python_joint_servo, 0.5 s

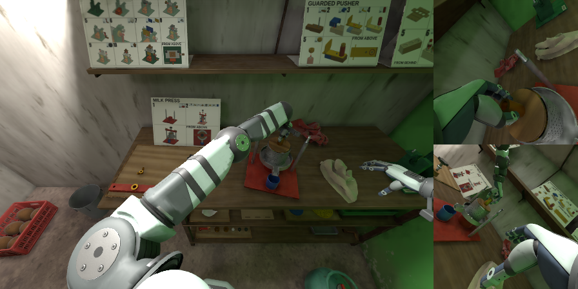R joints 93 22 20 21 -57 -42 -30, 697 -193 242, 22 35 -91, 49 77 41, 81, tips 13 -10 103, 18 89 104, 3 90 105, -11 90 102. L joints 101 0 45 22 41 -27 -50, 742 140 225, 0 0 -100, -99 13 0, 19, tips 13 -22 105, 20 -54 105, 5 -54 105, -8 -37 47. Torso joints 823. Base. Head 37 44. Camera 123 49 711, 57 44 -69, 61 -80 0
right.servo_j([1.621, 0.383, 0.357, 0.360, -1.001, -0.734, -0.517])
right.gripper.move(0.081)
right.move_thumb(0.013, -0.010, 0.103)
right.move_index(0.018, 0.089, 0.104)
right.move_middle(0.003, 0.090, 0.105)
right.move_ring(-0.011, 0.090, 0.102)
left.servo_j([1.762, -0.007, 0.793, 0.392, 0.721, -0.479, -0.877])
left.gripper.move(0.019)
left.move_thumb(0.013, -0.022, 0.105)
left.move_index(0.020, -0.054, 0.105)
left.move_middle(0.005, -0.054, 0.105)
left.move_ring(-0.008, -0.037, 0.047)
torso.move(0.823)
base.move(0.000, 0.000, 0.000)
head.move(0.651, 0.760)

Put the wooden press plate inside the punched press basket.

right.servo_j([1.622, 0.383, 0.353, 0.360, -1.005, -0.731, -0.514])
left.servo_j([1.759, 0.004, 0.812, 0.415, 0.721, -0.453, -0.883])
left.gripper.move(0.004)
left.move_thumb(0.013, -0.035, 0.101)
left.move_index(0.019, -0.049, 0.104)
left.move_middle(0.005, -0.048, 0.103)
